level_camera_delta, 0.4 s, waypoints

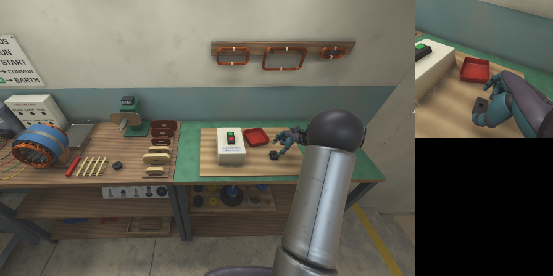R 330 645 610, -43 90 -1, -2 0 100, 39, tips 15 10 125, 15 83 126, 6 44 74, -10 40 66, -22 39 60. Camera 730, 0 69 72, 100 0 0

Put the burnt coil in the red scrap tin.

R506502499500500499501t500500500i500501500m500500500r500500500l500500500
